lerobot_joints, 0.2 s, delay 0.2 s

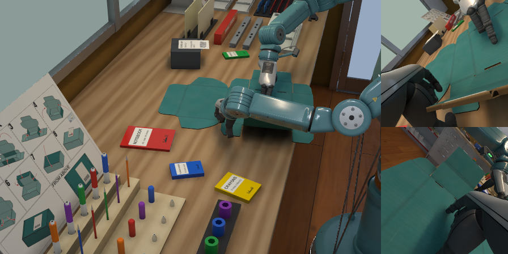R joints 69 25 -88 83 89 -45 -35, 464 -13 13, 0 1 -100, 10 99 1, 74, tips 15 -15 121, 15 103 124, 6 43 75. L joints 45 21 -25 62 72 -65 -60, 585 172 20, 9 -17 -98, -46 87 -19, 29, tips 16 -16 107, 16 -78 108, 6 -44 74. Torso joints 349. Base. Camera 471 1474 879, 14 -82 -55, -99 -17 1
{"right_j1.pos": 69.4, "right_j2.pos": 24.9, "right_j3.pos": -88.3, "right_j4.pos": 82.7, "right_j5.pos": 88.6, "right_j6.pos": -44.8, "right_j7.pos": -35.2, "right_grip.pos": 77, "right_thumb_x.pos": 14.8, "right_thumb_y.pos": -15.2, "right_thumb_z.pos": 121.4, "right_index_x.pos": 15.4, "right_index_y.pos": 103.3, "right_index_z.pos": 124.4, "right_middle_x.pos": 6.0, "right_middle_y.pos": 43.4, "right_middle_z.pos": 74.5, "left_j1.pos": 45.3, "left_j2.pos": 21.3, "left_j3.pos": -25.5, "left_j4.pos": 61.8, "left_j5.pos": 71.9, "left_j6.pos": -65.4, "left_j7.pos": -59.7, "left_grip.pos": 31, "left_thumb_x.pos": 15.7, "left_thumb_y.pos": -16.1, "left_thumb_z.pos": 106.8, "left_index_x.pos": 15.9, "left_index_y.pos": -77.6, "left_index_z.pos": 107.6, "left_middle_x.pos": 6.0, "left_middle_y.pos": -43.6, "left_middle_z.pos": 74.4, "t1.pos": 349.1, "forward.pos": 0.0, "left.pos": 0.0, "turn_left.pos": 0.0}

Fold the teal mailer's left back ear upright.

{"right_j1.pos": 68.1, "right_j2.pos": 24.6, "right_j3.pos": -88.5, "right_j4.pos": 81.1, "right_j5.pos": 89.0, "right_j6.pos": -44.3, "right_j7.pos": -37.2, "right_grip.pos": 61, "right_thumb_x.pos": 12.5, "right_thumb_y.pos": -6.0, "right_thumb_z.pos": 123.6, "right_index_x.pos": 15.4, "right_index_y.pos": 90.3, "right_index_z.pos": 127.1, "right_middle_x.pos": 6.6, "right_middle_y.pos": 43.2, "right_middle_z.pos": 75.0, "left_j1.pos": 44.3, "left_j2.pos": 21.2, "left_j3.pos": -25.4, "left_j4.pos": 61.4, "left_j5.pos": 72.0, "left_j6.pos": -64.6, "left_j7.pos": -60.6, "left_grip.pos": 31, "left_thumb_x.pos": 15.6, "left_thumb_y.pos": -15.8, "left_thumb_z.pos": 106.6, "left_index_x.pos": 15.7, "left_index_y.pos": -77.7, "left_index_z.pos": 107.7, "left_middle_x.pos": 5.7, "left_middle_y.pos": -43.6, "left_middle_z.pos": 74.7, "t1.pos": 348.4, "forward.pos": -0.1, "left.pos": -0.1, "turn_left.pos": 0.0}
